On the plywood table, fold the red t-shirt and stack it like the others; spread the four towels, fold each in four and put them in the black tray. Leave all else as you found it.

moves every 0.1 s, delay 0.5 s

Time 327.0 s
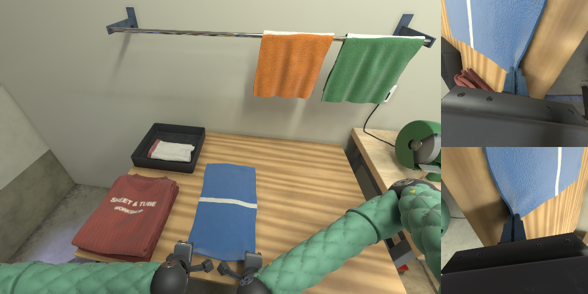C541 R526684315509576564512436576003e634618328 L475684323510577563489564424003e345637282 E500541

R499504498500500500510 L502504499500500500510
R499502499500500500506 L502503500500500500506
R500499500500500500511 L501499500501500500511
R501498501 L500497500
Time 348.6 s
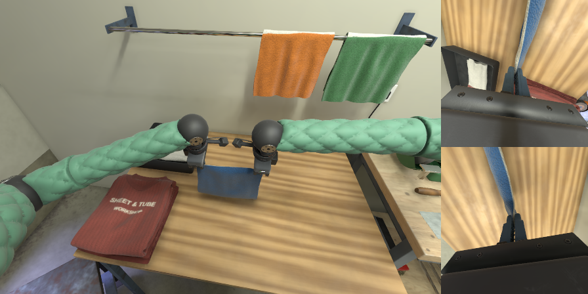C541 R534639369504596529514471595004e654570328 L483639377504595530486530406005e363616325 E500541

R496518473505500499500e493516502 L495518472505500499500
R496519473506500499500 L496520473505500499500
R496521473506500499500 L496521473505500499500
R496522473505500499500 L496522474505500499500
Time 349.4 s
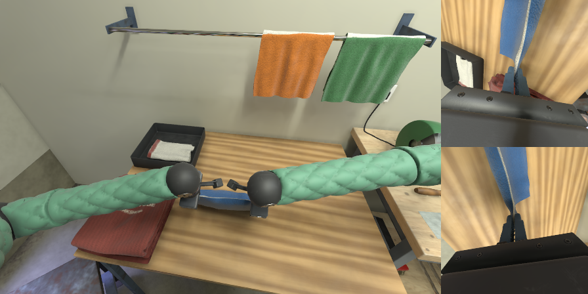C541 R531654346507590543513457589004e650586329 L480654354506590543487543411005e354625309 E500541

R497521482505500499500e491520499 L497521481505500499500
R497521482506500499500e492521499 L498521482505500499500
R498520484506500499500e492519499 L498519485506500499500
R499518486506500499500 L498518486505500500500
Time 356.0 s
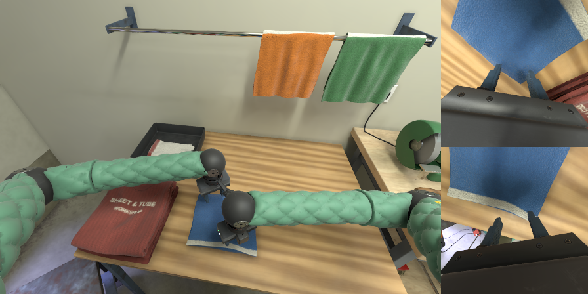C541 R511669326501600507595497531054e636624321 L497669367501600508405504469054e373611335 E500541

R488504503497517501500 L513504502498517501500
R489505503498515501500 L512505501498516501500
R493503502499509501500 L508502500498509500500
R497500500
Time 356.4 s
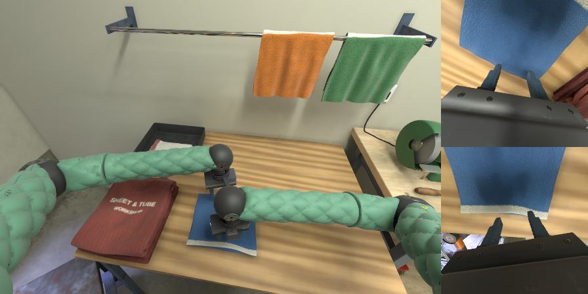C541 R507670328501600504599498510054e630629321 L502670370501600503401501490054e379609340 E500541

hold
hold
hold
hold
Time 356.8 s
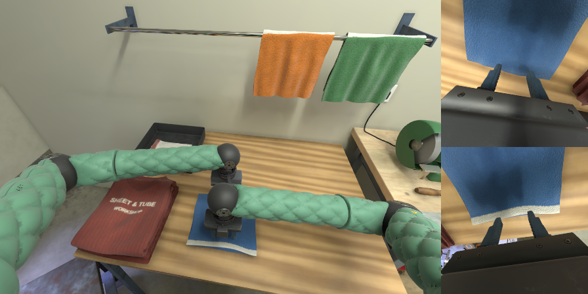C541 R502672330500600500599500489054e626634320 L507672371500600500401500511054e385608343 E500541

hold
R499499499
hold
hold
hold
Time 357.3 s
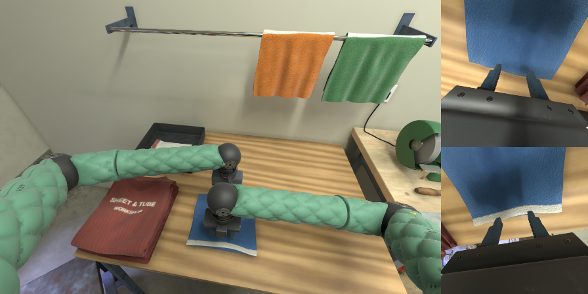C541 R502672330500600500599500489054e626634320 L507672371500600500401500511054e385608343 E500541

R500507499 L500507499
R501516499 L500516499501501500500
R501520499 L500520499
R501519499 L500520499
R501518499 L501519498
R501518498 L501518498
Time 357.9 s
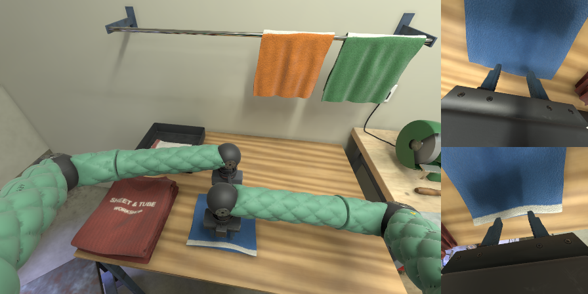C541 R502674330500600500599500489054e626635319 L507674371501600500401501511054e385609343 E500541

R500511498 L500510499
R500503499
L500499499
hold
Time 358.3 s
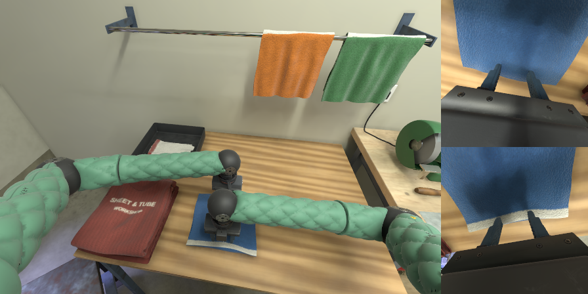C541 R503683330500600500599500489054e627637316 L507683371500600500401500512054e386613341 E500541

hold
R500500499 L500499499
R500501499 L500501499
L500502499
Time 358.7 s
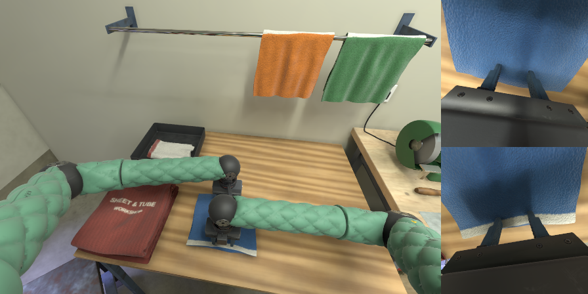C541 R503686330500600500599500489054e627638315 L507686371500600500401500512054e386614341 E500541

R499501499 L500502499
hold
R500501499 L500501499
hold
hold
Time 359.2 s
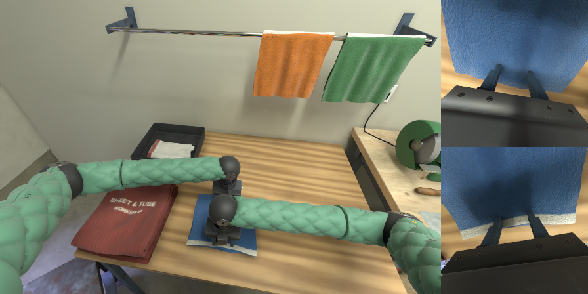C541 R503686330500600500599500489054e627638315 L508686371500600500401500512054e386615341 E500541

R500501499501501499490 L500501499500500501490
R500501499501500499490 L500501499500500501490
R500501499500500500490 L500501499500500500500
R500501499500500500504 L499501499500500500503
R500501499500500500493 L499502499500500500493
R500501499500500500490
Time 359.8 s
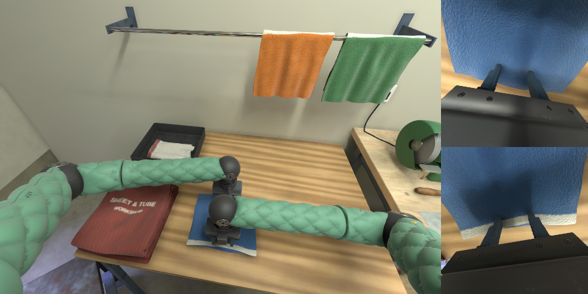C541 R503686330500600500599500489054e627639315 L508687371500600500401500512054e387615341 E500541

R500501499500500500490 L499501499500500500490
hold
R500501499500500499490 L500502499500500500490
R500502499500500499490 L500502499500500500490
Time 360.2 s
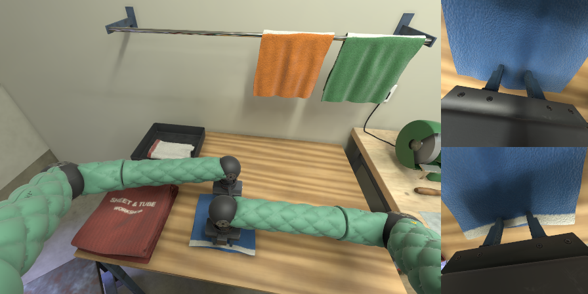C541 R503687330500600500599500489048e627639315 L508687371500600500401500512047e387615341 E500541

L499501499500500500503
hold
R500501499500500500490 L500502499500500500490
R500501499500500500490 L500502499500500500490
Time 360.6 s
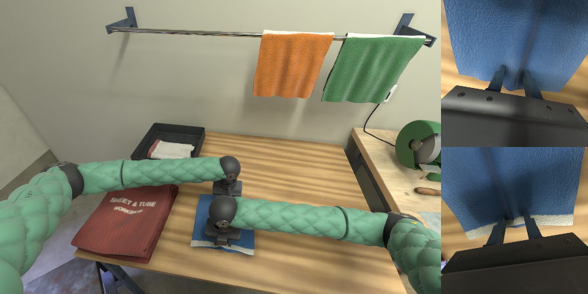C541 R503687330500600500599500489039e627639315 L507687371500600500401500512029e387615341 E500541

R500502499500500500497 L500502499500500500490
R500499499500500500503 L500499499500500500503
hold
hold
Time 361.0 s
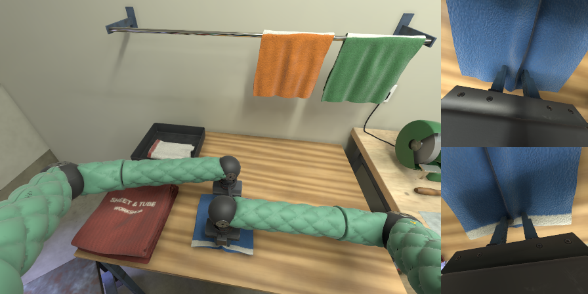C541 R503687330500600500599500488030e627639315 L507687371500600500401500512031e387615341 E500541

hold
hold
hold
hold
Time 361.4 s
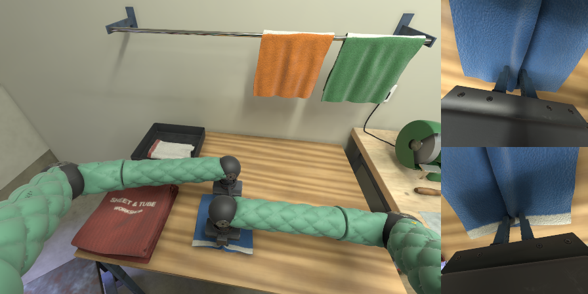C541 R503686330500600500599500488024e627639315 L508686371500600500401500512024e387615341 E500541

R500501499500500500490 L499501499500500500490
R500502499500500500490 L499502499500500500490
R500501499500500500493 L500501499500500500490
R500501499500500500503
R500502499500500500494 L500502500500500500495
R500502499500500499491
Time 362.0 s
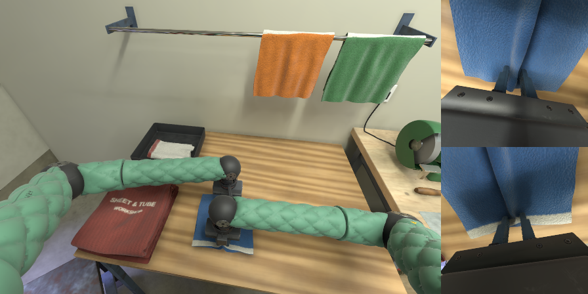C541 R503687330500600500599500488015e627639315 L508687371500600500401500512016e387615341 E500541

R500502499500500499491
R499502499500500500491
hold
L499502499501500500496
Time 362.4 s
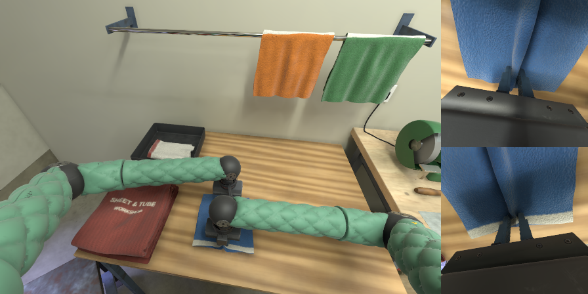C541 R503687330500600500599500488018e627639315 L508687371500600500401500512013e387615341 E500541

R500502499500500500497 L499501499501500500490
L499501499500500500494
R500501498500500500497 L499502500
hold
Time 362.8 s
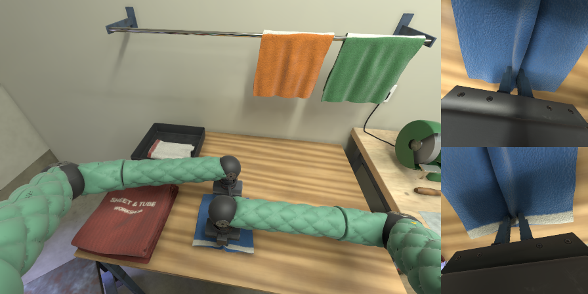C541 R503687330500600500599500488010e627639315 L508687371500600500401500512011e387615341 E500541

R500502498 L499501500501500500495
hold
hold
L499502500
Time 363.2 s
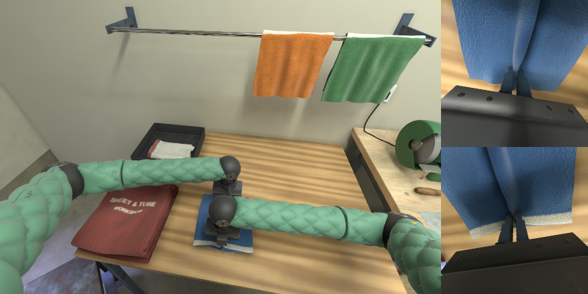C541 R503687330500600501599500488008e627639315 L508687371500600500401500512009e387615341 E500541

hold
hold
R500503498
hold
R500502498
hold
L499501500
hold
hold
L499502500
hold
hold
R500502498
hold
L499501500
hold
hold
L499502500
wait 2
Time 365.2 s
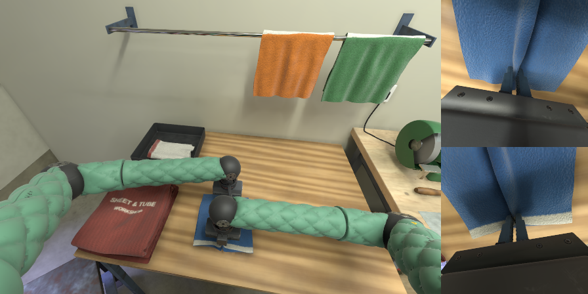C541 R503687330500600501599501488008e627639315 L508687371500600500401500512009e387615341 E500541

hold
hold
L499501500
hold
L499502500
hold
hold
hold
hold
hold
hold
L499501500
hold
L499502500
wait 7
L499501500
hold
L499502500
hold
hold
hold
hold
R500503498
hold
R500502498 L499501500
hold
hold
R500500498 L499499500500499500500
R500498498499500499500 L499497500
R500495498 L499494500
R499491498 L500491500
R499487498 L500487499
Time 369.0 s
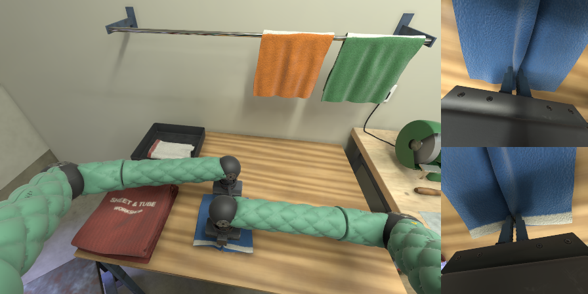C541 R503687330500600501599501488008e627639315 L508687371500600500401500512009e387615341 E500541

R500484498 L500484499
R500480499 L499479500
R499476500 L499476501500499500500
R499471500 L499471501
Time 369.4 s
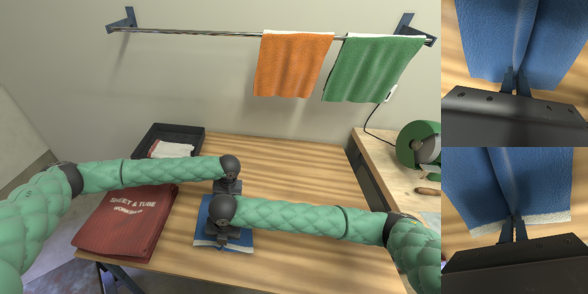C541 R503684330500600500599500488006e627639315 L508684371500600500401500512008e386614341 E500541

R499468499e498486515 L499468500
R499465500e500472525 L499464500
R499461500e499468526 L500460501
R500458501e497474521 L499457501
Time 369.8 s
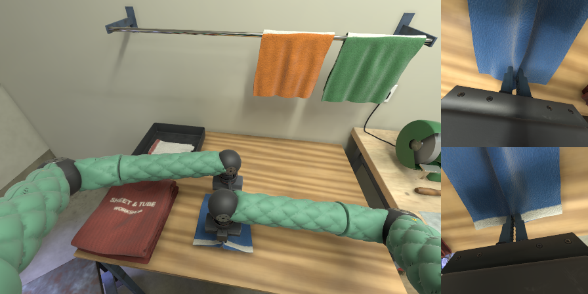C541 R503675330500600500599500488006e626637317 L507675371500600500401500511008e385610342 E500541

R500459500499499500500 L499459501
R499473499 L500473500
R499490499
L500499499
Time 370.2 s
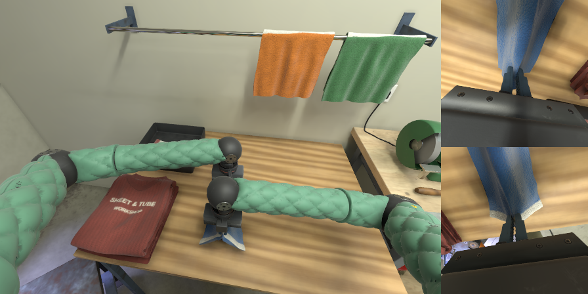C541 R503661330500600500599500488006e626627326 L507661372500600500401500511008e384604345 E500541

hold
hold
hold
hold
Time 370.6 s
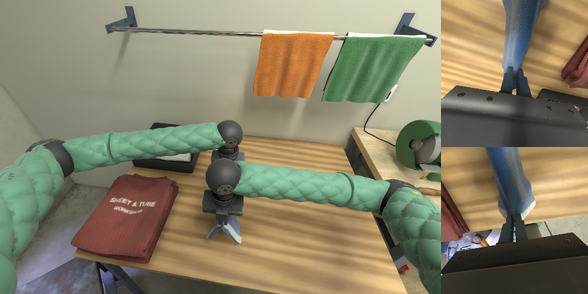C541 R503650331500600500599500489006e624622330 L507650372500600500401500511008e384598347 E500541

hold
hold
hold
hold
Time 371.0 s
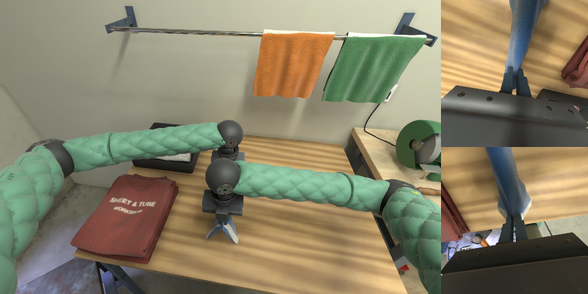C541 R503650331500600499599500489006e624622330 L507650372500600500401500511008e384599347 E500541

hold
hold
hold
hold
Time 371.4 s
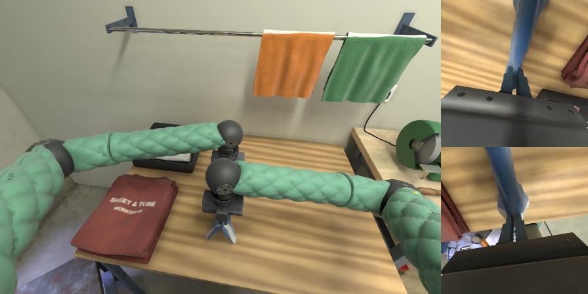C541 R503650331500600499599500489006e624622330 L507650372500600500401500511008e384599347 E500541

hold
hold
hold
hold
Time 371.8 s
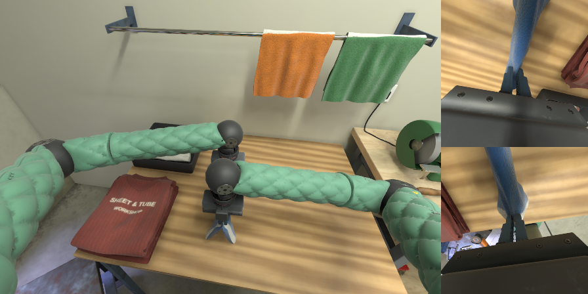C541 R503650331500600499599500489006e624622330 L507650372500600500401500511008e384599347 E500541

hold
R499490506502495499500e501480512 L492490507502495500500
R498481514503490499500e501461523 L484481515503490499500
R496478518503489499500e501454525 L480478518504488499500
